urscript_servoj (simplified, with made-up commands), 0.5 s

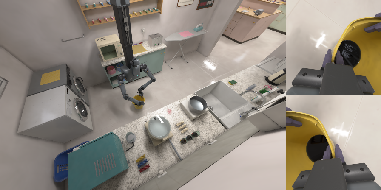R joints 40 16 -74 58 -59 -12 8, 388 -23 225, -20 39 -90, 95 31 -8, 15. L joints 35 24 -115 98 7 -74 120, 249 57 225, 44 3 -90, 21 -97 7, 15. Torso joints 20. Base. Camera 1225 -574 2045, -47 31 -83, 58 81 -3
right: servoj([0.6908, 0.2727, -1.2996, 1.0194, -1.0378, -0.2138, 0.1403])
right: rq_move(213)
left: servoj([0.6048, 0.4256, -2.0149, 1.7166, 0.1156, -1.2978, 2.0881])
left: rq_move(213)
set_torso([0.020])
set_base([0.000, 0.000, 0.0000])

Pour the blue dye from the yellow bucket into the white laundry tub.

right: servoj([0.7247, 0.3220, -1.2297, 1.1561, -1.1660, -0.2772, 0.3510])
right: rq_move(255)
left: servoj([0.6077, 0.5617, -1.8528, 1.8901, -0.0470, -1.2491, 2.0476])
left: rq_move(254)
set_torso([0.021])
set_base([0.000, 0.000, -0.0001])
